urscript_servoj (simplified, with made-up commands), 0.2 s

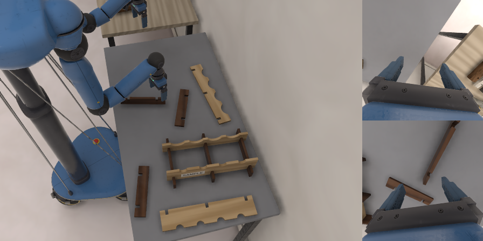R joints -1 -2 115 0 -113 1, 411 -210 131, 0 0 -100, 0 100 0, 94. L joints 3 26 87 0 -114 -3, 581 240 191, 0 0 -100, 0 100 0, 94. Torso joints 816. Base. Camera -79 -1067 1383, 33 44 -84, 82 -57 2
right: servoj([-0.0158, -0.0392, 2.0089, 0.0010, -1.9693, 0.0173])
right: rq_move(0)
left: servoj([0.0497, 0.4604, 1.5228, 0.0008, -1.9837, -0.0492])
left: rq_move(0)
set_torso([0.816])
set_base([0.000, 0.000, 0.0000])

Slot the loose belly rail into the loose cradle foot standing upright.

right: servoj([-0.0148, -0.0427, 2.0138, 0.0015, -1.9690, 0.0166])
left: servoj([0.0488, 0.4575, 1.5297, -0.0002, -1.9863, -0.0489])
set_base([0.019, 0.002, 0.0866])
